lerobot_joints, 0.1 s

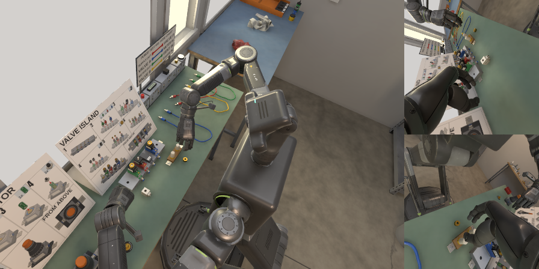R joints 104 56 -116 124 120 -54 -70, 295 -145 111, 5 -1 -100, -50 86 -3, 32, tips 15 23 125, 24 70 125, 6 70 125, -10 40 66, -22 39 60. L joints 96 79 -108 127 95 -37 -59, 380 235 113, 42 2 -91, 1 100 3, 29, tips 15 -25 125, 24 -69 125, 6 -69 125, -10 -40 66, -21 -39 59. Torso joints 288. Base. Camera 91 487 1065, 14 -59 -79, -89 -43 17
{"right_j1.pos": 104.4, "right_j2.pos": 56.0, "right_j3.pos": -116.1, "right_j4.pos": 123.9, "right_j5.pos": 119.8, "right_j6.pos": -53.6, "right_j7.pos": -69.6, "right_grip.pos": 33, "right_thumb_x.pos": 14.9, "right_thumb_y.pos": 23.3, "right_thumb_z.pos": 124.5, "right_index_x.pos": 24.2, "right_index_y.pos": 70.2, "right_index_z.pos": 125.5, "right_middle_x.pos": 6.2, "right_middle_y.pos": 70.4, "right_middle_z.pos": 125.5, "right_ring_x.pos": -9.9, "right_ring_y.pos": 40.4, "right_ring_z.pos": 65.9, "right_little_x.pos": -21.5, "right_little_y.pos": 38.8, "right_little_z.pos": 59.8, "left_j1.pos": 95.8, "left_j2.pos": 79.3, "left_j3.pos": -108.0, "left_j4.pos": 126.9, "left_j5.pos": 95.0, "left_j6.pos": -37.1, "left_j7.pos": -58.7, "left_grip.pos": 30, "left_thumb_x.pos": 15.3, "left_thumb_y.pos": -25.1, "left_thumb_z.pos": 124.5, "left_index_x.pos": 23.5, "left_index_y.pos": -68.9, "left_index_z.pos": 125.3, "left_middle_x.pos": 5.9, "left_middle_y.pos": -68.5, "left_middle_z.pos": 124.8, "left_ring_x.pos": -10.3, "left_ring_y.pos": -39.9, "left_ring_z.pos": 65.7, "left_little_x.pos": -21.4, "left_little_y.pos": -39.2, "left_little_z.pos": 59.3, "t1.pos": 288.0, "forward.pos": 0.0, "left.pos": 0.0, "turn_left.pos": 0.0}

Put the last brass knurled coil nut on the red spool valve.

{"right_j1.pos": 99.9, "right_j2.pos": 48.2, "right_j3.pos": -115.6, "right_j4.pos": 119.9, "right_j5.pos": 122.9, "right_j6.pos": -57.8, "right_j7.pos": -80.3, "right_grip.pos": 33, "right_thumb_x.pos": 15.1, "right_thumb_y.pos": 23.2, "right_thumb_z.pos": 124.5, "right_index_x.pos": 24.2, "right_index_y.pos": 70.2, "right_index_z.pos": 125.4, "right_middle_x.pos": 6.2, "right_middle_y.pos": 70.4, "right_middle_z.pos": 125.5, "right_ring_x.pos": -9.9, "right_ring_y.pos": 40.5, "right_ring_z.pos": 65.1, "right_little_x.pos": -21.3, "right_little_y.pos": 38.8, "right_little_z.pos": 59.8, "left_j1.pos": 95.4, "left_j2.pos": 80.2, "left_j3.pos": -108.2, "left_j4.pos": 127.3, "left_j5.pos": 94.6, "left_j6.pos": -36.2, "left_j7.pos": -58.7, "left_grip.pos": 30, "left_thumb_x.pos": 15.4, "left_thumb_y.pos": -24.7, "left_thumb_z.pos": 124.3, "left_index_x.pos": 23.5, "left_index_y.pos": -68.7, "left_index_z.pos": 125.2, "left_middle_x.pos": 5.9, "left_middle_y.pos": -67.9, "left_middle_z.pos": 124.8, "left_ring_x.pos": -10.3, "left_ring_y.pos": -39.9, "left_ring_z.pos": 65.2, "left_little_x.pos": -21.2, "left_little_y.pos": -39.2, "left_little_z.pos": 58.7, "t1.pos": 286.4, "forward.pos": 0.0, "left.pos": 0.1, "turn_left.pos": 0.0}
